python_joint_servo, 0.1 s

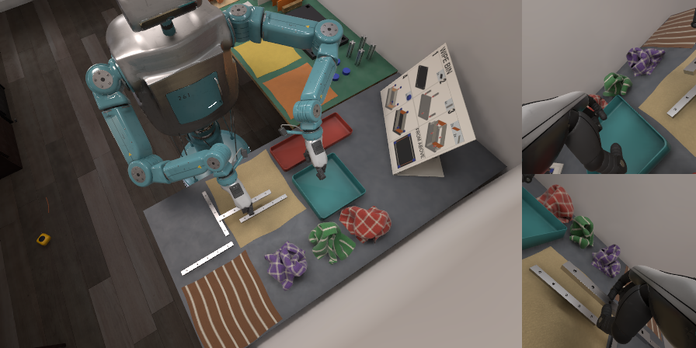R joints 59 10 -51 96 14 -95 52, 577 -47 856, 0 0 -100, 100 -3 0, 3, tips 18 34 106, 18 60 108, 6 45 63. L joints 97 49 -96 103 55 -60 60, 594 223 882, 0 0 -100, -100 8 0, 32, tips 15 -15 109, 15 -79 109, 6 -44 74. Torso joints 235. Base. Camera 912 -132 1781, -40 19 -90, 51 86 -5
right.servo_j([1.033, 0.180, -0.889, 1.671, 0.251, -1.666, 0.915])
right.gripper.move(0.003)
right.move_thumb(0.018, 0.034, 0.106)
right.move_index(0.018, 0.060, 0.108)
right.move_middle(0.006, 0.045, 0.063)
left.servo_j([1.701, 0.863, -1.669, 1.792, 0.953, -1.054, 1.041])
left.gripper.move(0.032)
left.move_thumb(0.015, -0.015, 0.109)
left.move_index(0.015, -0.079, 0.109)
left.move_middle(0.006, -0.044, 0.074)
torso.move(0.235)
base.move(0.000, 0.000, 0.000)

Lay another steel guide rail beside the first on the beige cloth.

right.servo_j([1.031, 0.118, -0.937, 1.601, 0.216, -1.630, 0.950])
right.gripper.move(0.000)
right.move_thumb(0.018, 0.039, 0.103)
right.move_index(0.019, 0.055, 0.105)
left.servo_j([1.702, 0.864, -1.669, 1.794, 0.953, -1.055, 1.042])
